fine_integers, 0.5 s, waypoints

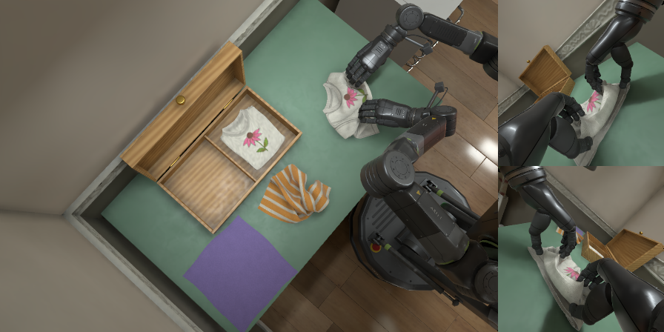R 603 -52 829, -1 34 -94, -3 94 34, 42, tips 15 18 124, 21 76 125, 4 74 125, -12 73 121, -27 76 110. L 503 7 828, 30 15 -94, -83 -44 -34, 40, tips 15 -19 124, 21 -75 125, 4 -73 125, -12 -75 122, -27 -76 109. Base. Camera 506 540 2115, 11 -11 -99, -70 -72 0
60254,-5162,82877,482,-30847,-5390,4179,1516,1785,12425,2082,7551,12506,374,7377,12489,-1237,7338,12126,-2740,7639,10963,50309,677,82805,-24256,14687,-2598,3983,1487,-1896,12412,2098,-7486,12481,393,-7273,12490,-1233,-7458,12183,-2727,-7599,10950,0,0,0

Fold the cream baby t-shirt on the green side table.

60504,-6083,84338,482,-30847,-5391,4053,1525,1875,12476,2074,7478,12576,377,7468,12492,-1237,7449,12120,-2722,7712,10957,49453,433,84259,-24257,14687,-2600,4105,1458,-1937,12457,2126,-7565,12450,383,-7428,12497,-1233,-7512,12181,-2704,-7691,10909,12,24,-3
